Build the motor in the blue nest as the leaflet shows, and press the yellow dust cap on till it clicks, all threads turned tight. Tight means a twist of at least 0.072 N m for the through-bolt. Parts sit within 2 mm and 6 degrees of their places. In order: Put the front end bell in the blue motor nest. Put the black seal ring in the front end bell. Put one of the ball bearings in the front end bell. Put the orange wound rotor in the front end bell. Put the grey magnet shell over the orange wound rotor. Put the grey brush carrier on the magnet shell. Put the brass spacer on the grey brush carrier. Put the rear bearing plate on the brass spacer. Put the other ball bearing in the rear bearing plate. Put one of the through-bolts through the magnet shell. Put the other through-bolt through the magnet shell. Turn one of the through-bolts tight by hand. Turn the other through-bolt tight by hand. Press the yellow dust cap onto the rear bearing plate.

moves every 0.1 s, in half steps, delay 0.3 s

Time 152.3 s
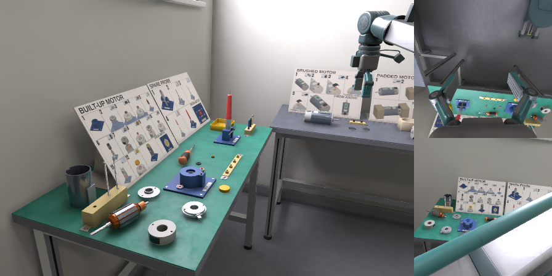C520 R634547504504600503480504402096e636496479

hold
B505500500
B518500500
B534500500
B546500501
B551500501
B548500500
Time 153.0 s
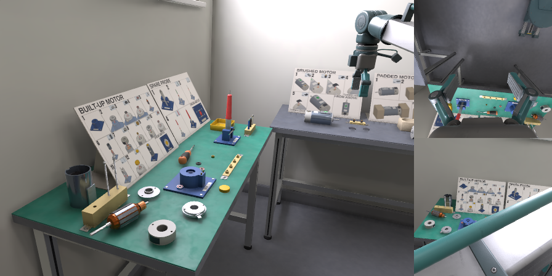C520 R630547506504600503480504402096e633496480

B538500500
B523500500
hold
hold
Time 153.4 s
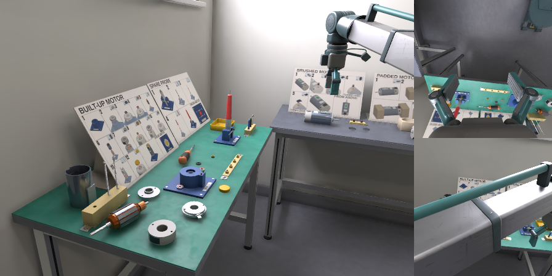C520 R609548513504600503480504402096e614496487

hold
hold
hold
hold
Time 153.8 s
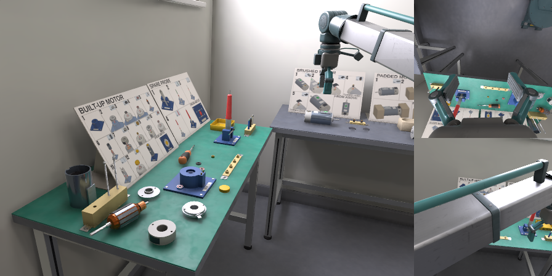C520 R606547514504600503480504402096e608496489

R475514482502490499492
R447528464504480499500
R420544444505468497500
R406552433507462496500
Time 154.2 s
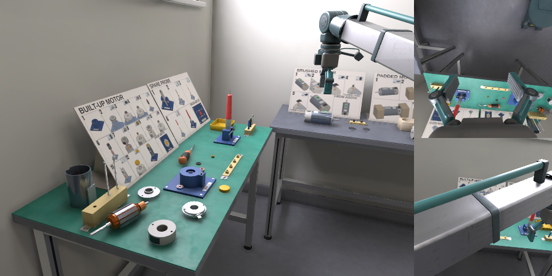C520 R605548514504600503481504402096e608496488

R399556427507458496500
R394556426509458496500
R394556426509458496500
R394556426509458496500
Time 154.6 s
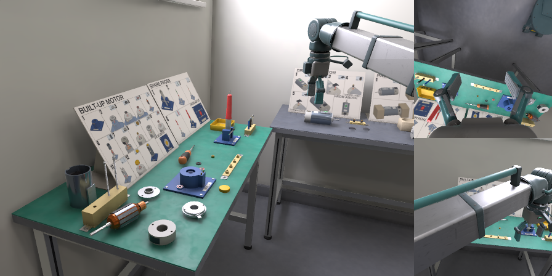C520 R593554506505600507497507400088e599502480

R394556426507458494500
R394558426507458494500
R394558426507458494500
R394558424506458492500
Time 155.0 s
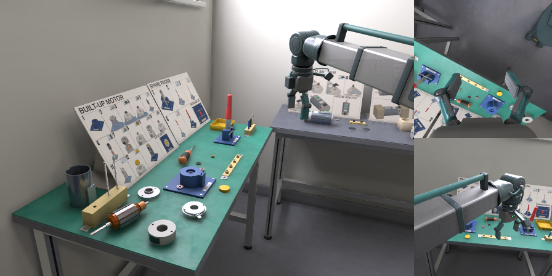C520 R574565492506599514525512404088e581512461

R394556424508458492500
R394556426508458492500
R394558426508458492500
R396558426506458490500
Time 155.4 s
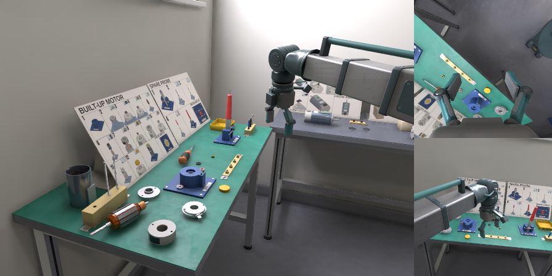C520 R558573481507598518545514412088e570519451

R394558424506460490500
R394556426507460488500
R394556426507460488500
R394556426507460488500
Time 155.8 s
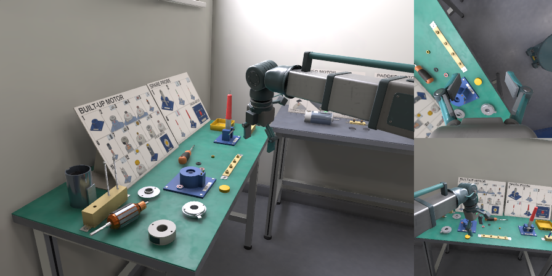C520 R539584467507597525567514427088e551530434

R394558426507460488500
R394558424507460486500
R394558424507458486500
R396558426504460484500
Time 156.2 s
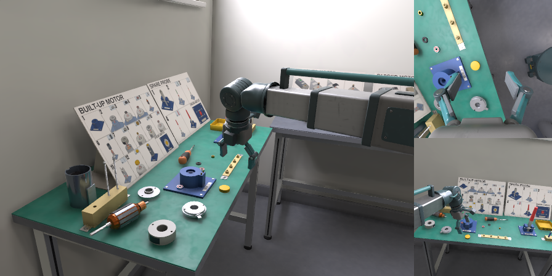C520 R521594455508595531583511445088e536539421

R399556429506458484500
R406556433506460484500
R426552447505470488500
R449546464
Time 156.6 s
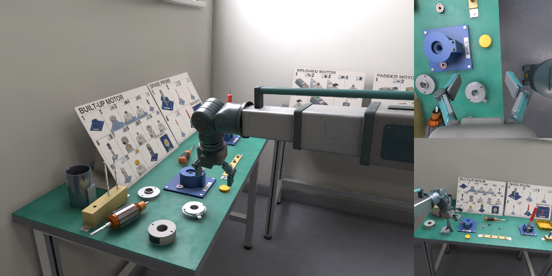C520 R506602444508593536593506464088e524545412

R472532480
hold
hold
hold
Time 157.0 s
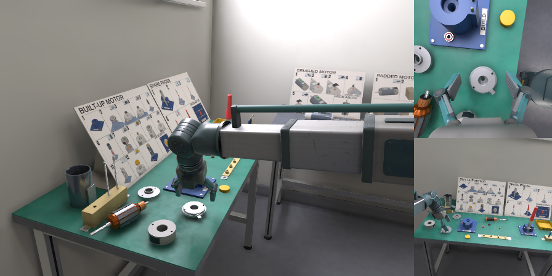C520 R494611436509591540598500479088e511555401

hold
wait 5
R503514495
R504526491
R504532491
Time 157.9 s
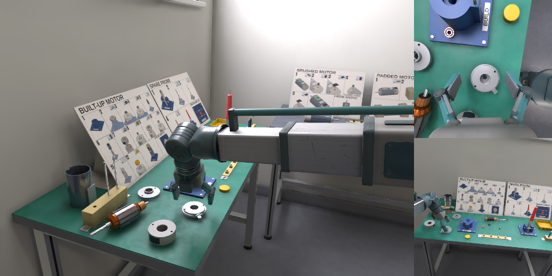C520 R493612435508591540598500479088e511556401

R502526493498498501500
R501518498
hold
R500504500500500500500
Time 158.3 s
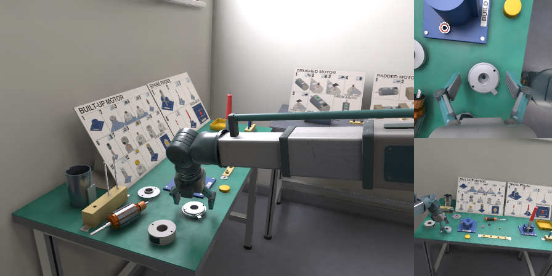C520 R494616434508591540598500479088e511559400

hold
R500500500500500500471
hold
hold
hold
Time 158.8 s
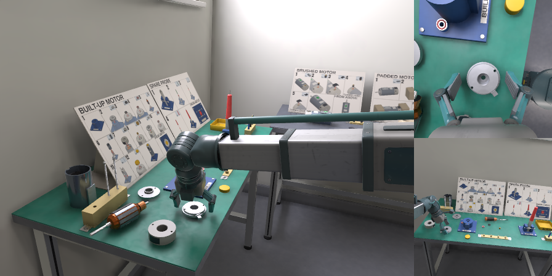C520 R494617434508592539598500480088e511560400

hold
hold
hold
hold
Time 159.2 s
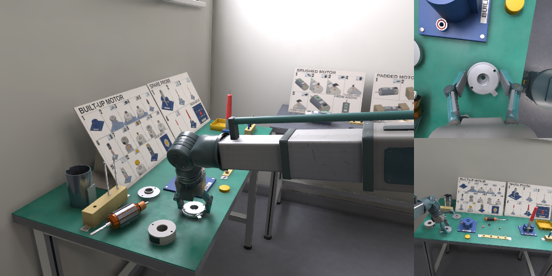C520 R494617434508592539598500480068e512560400

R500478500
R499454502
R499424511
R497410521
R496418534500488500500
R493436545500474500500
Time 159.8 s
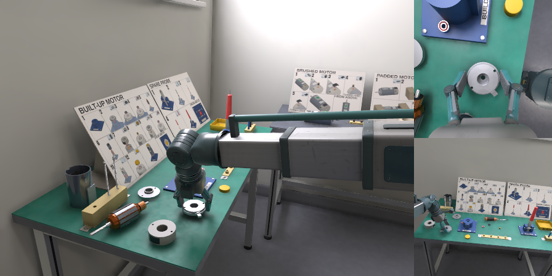C520 R494614434508592539598500480068e512558400

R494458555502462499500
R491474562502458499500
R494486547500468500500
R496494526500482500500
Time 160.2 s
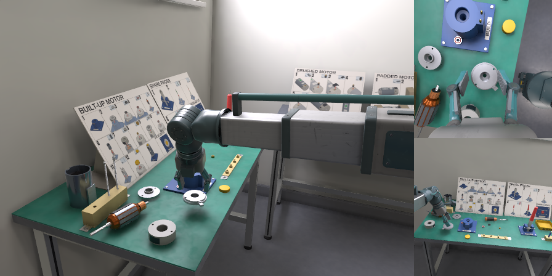C520 R493600440505592539599500488059e513545406

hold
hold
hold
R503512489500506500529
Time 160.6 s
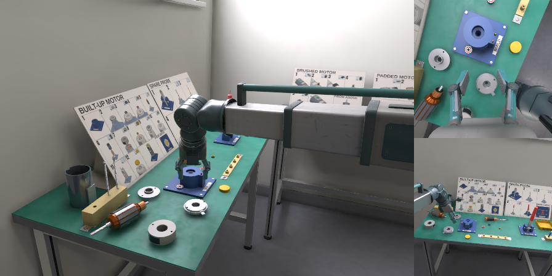C520 R492598447498592540600500505059e515544411

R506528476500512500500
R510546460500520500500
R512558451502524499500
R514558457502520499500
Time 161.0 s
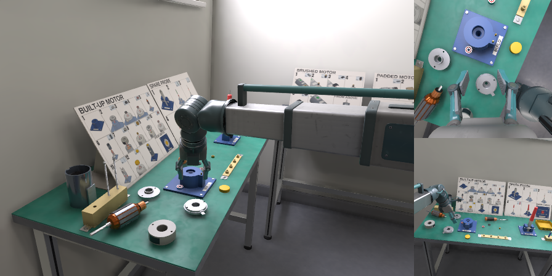C520 R493599446499592540600500504059e515544411

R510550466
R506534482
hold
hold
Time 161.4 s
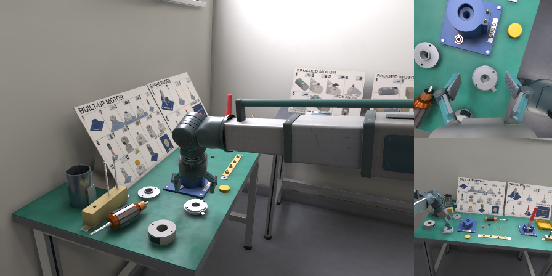C520 R495609438504591540600500491088e514553403

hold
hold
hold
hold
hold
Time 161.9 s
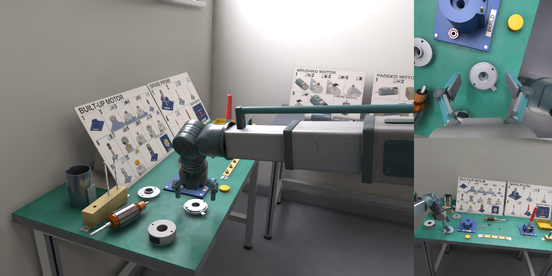C520 R495611437504591540600500491088e515555402

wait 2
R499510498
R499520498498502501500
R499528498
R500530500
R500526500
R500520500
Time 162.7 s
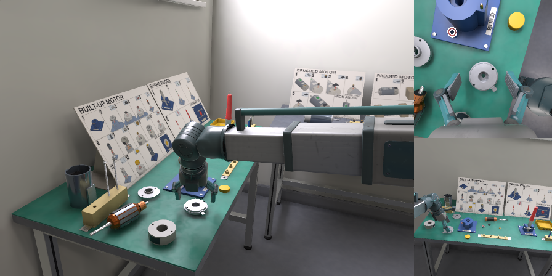C520 R495613437504592540600500491088e514556402

R500514500
hold
hold
hold
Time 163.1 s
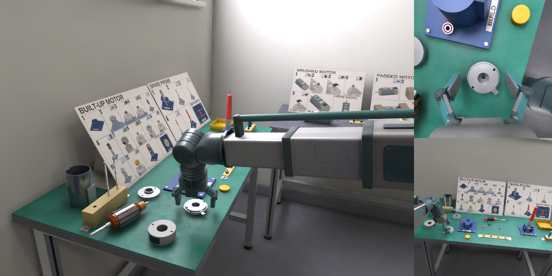C520 R495617437504592540600500490088e514559403

R500500500500500500471
hold
hold
hold
hold
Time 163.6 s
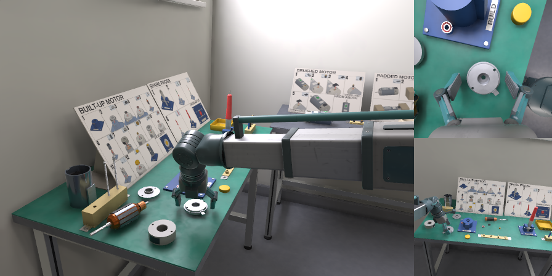C520 R495617437504592540600500490084e514560403

hold
hold
hold
R500480500
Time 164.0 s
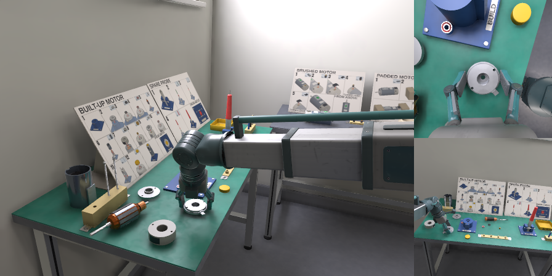C520 R495617437504592540600500490068e514560403

R501456502
R500426508
R499410519500498500500
R494416534500488500500
R492432548500476500500
R489456561500464500500
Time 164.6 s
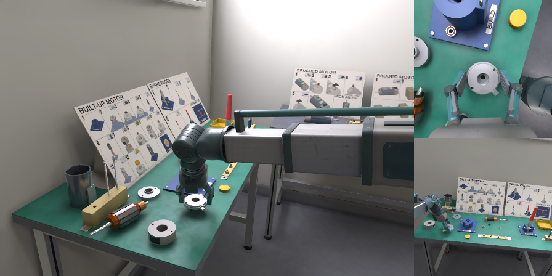C520 R495610438504592540600500490068e514552404

R487472571502458499500
R488486580502454499500
R487492586501452502500
R487498586501452502500
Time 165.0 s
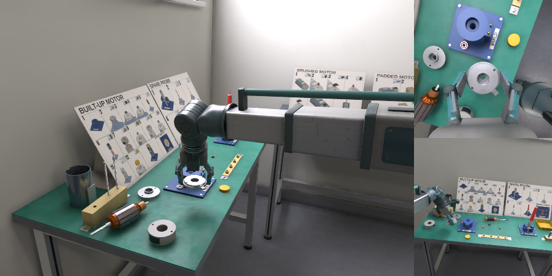C520 R493599446498592539600500504068e516544412

R487500584501454502500
R487504576502454499500
R488508565502458499500
R491516554500470500500
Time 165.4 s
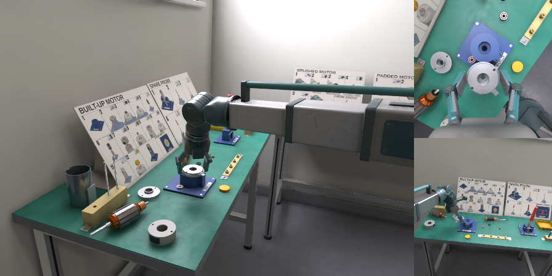C520 R491598458489592538596500527068e518544422

R495524543
R497520528
R498512515500498500500
hold
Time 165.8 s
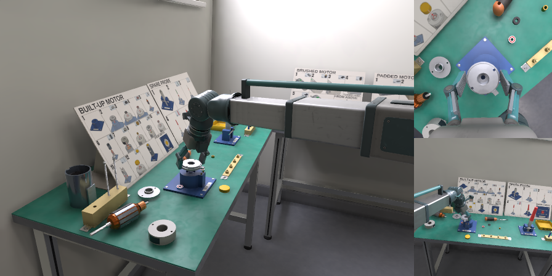C520 R489600470480592534586500550068e520546435

hold
hold
hold
hold
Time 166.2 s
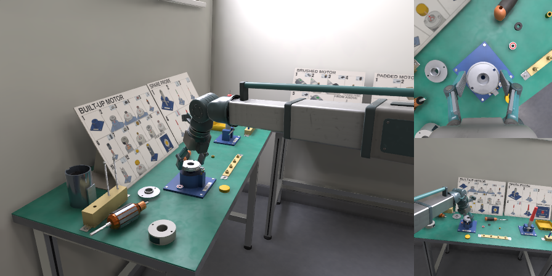C520 R489602473479592534586500552068e520547437

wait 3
R501506498502500499500
R501512498
R499516498502498499500
R499516498
R500514500
R500512500
R500508500
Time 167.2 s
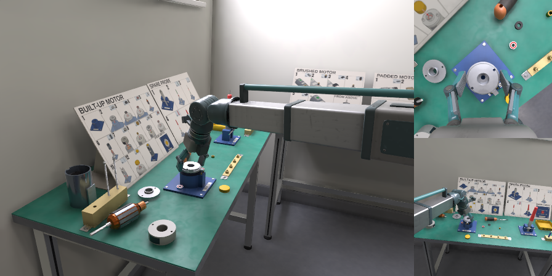C520 R489604473480592535585500552068e520549437

hold
R500504500
hold
hold
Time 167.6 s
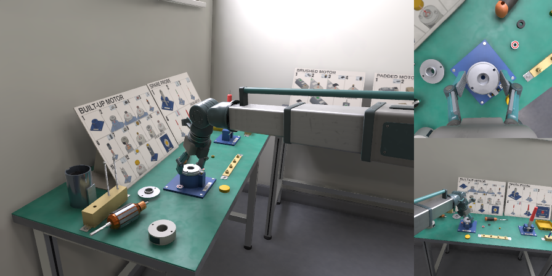C520 R489605473479591535585500553068e520551437

R500504500501500498517
hold
hold
hold
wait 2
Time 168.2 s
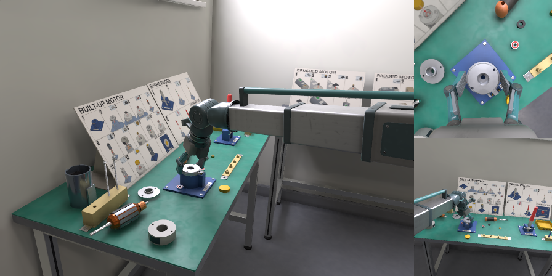C520 R489606473479591535585499553071e520551437

R501490502
R502470506
R502454514498504501460
R503448526495512503460
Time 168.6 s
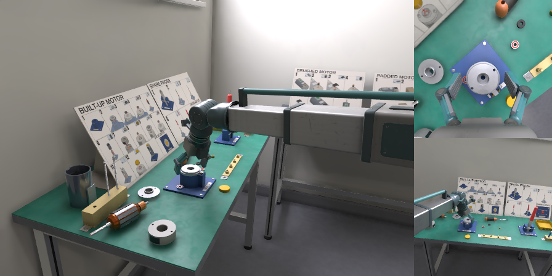C520 R489606473480591535585499552085e519551436

R504456532491522506460
R504470532487532507500
R505480528484538510465
R504488524484542510500
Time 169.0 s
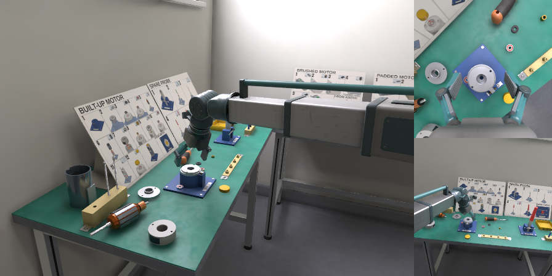C520 R489598476480592534588501548078e519544440

R504492524484544508500
R503492526484546508500
R503494528484546508500
R504496530484546508500
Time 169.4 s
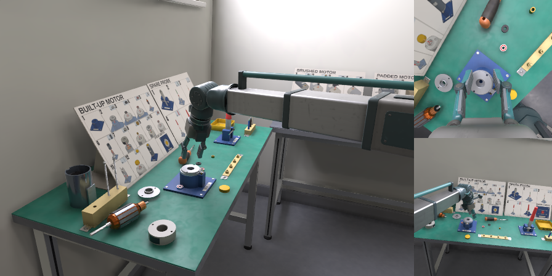C520 R490596480482594530595509529043e519541445

R506496531484546508500
R504498532485546506500
R505498534485546506500
R505500534485546506500
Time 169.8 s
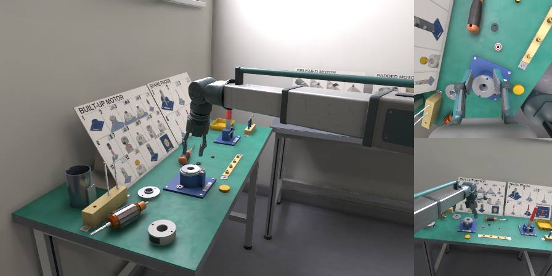C520 R491595485485596525599515499043e517539453

R505500536485546506500
R505500536486546504500
R505500534486546504500
R505502534486546502500
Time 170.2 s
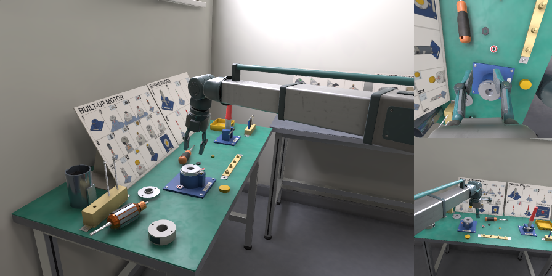C520 R491595490488597521595517475043e516538459

R505502536486546502500
R505500536488548501500
R505500536488548501500
R505500534488548501500
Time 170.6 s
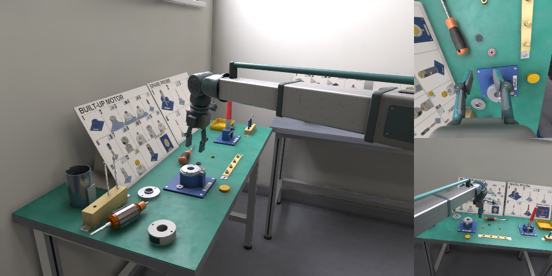C520 R492595496491598515583516447043e514538469

R504502532488546501500
R504504532490546501500
R504506530489548499500
R505508528489548499500
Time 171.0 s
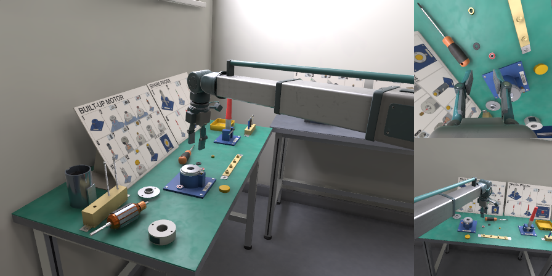C520 R493595502494599510565512425043e513538477

R503510526489548499500
R504512524491548496500
R504516522491546496500
R504520524491542496500
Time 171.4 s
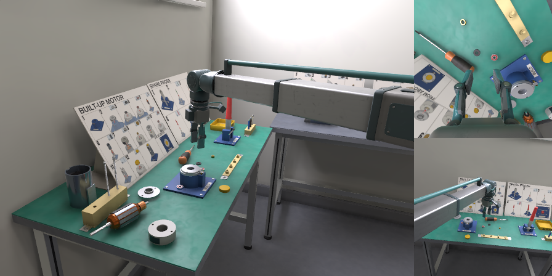C520 R494596506496600506546507411043e512538483

R505534526493532498500
R504552530496520499500
R503566526
R501570518
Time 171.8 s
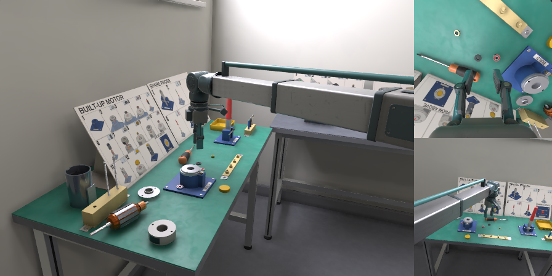C520 R494599511499600501520501402043e510541491

R500556508
R501534502
R500514500
hold
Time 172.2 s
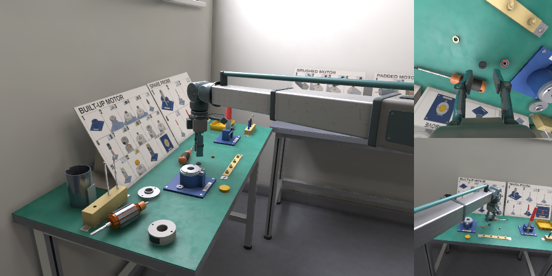C520 R495610514500600500516500401043e510551495

hold
hold
hold
hold
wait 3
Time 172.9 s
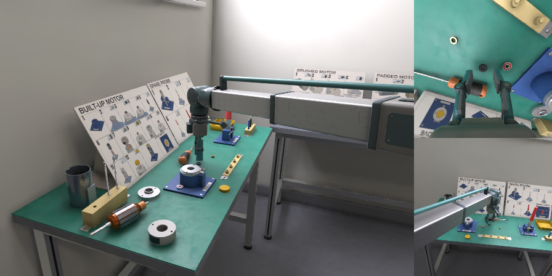C520 R495612514500600500516500401043e510552495

R500510500
R500520500499502498500
R500530500
R498530501
R498526501
R500520500
hold
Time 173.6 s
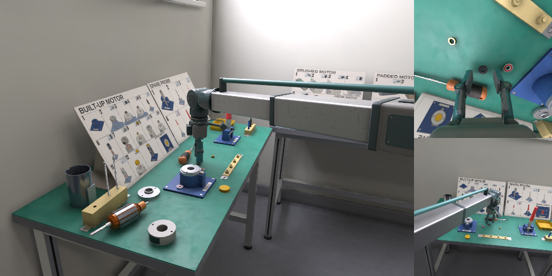C520 R495614514500600500515500401043e510555495

hold
R500502500
R500502500500500500469
hold
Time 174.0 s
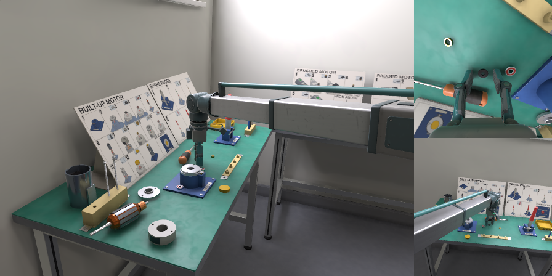C520 R494618514500600500515500401043e510558495

hold
hold
hold
hold
hold
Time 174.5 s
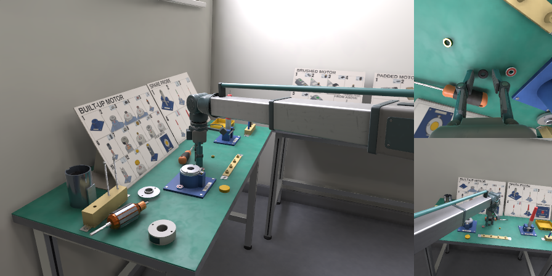C520 R494618514500600500515500401033e510558495

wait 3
R500482500
R499460498
R498434492
R497416482500498500500
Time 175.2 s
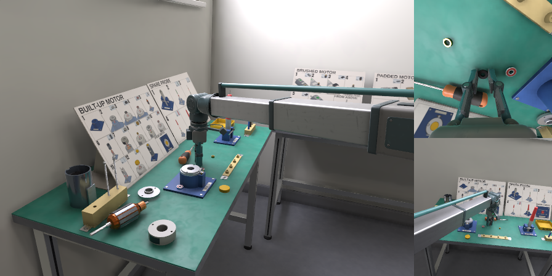C520 R494618514500600500515500401021e510558495

R494412460500496500500
R492422436500492500500
R489442410500490500500
R487464392500488500500
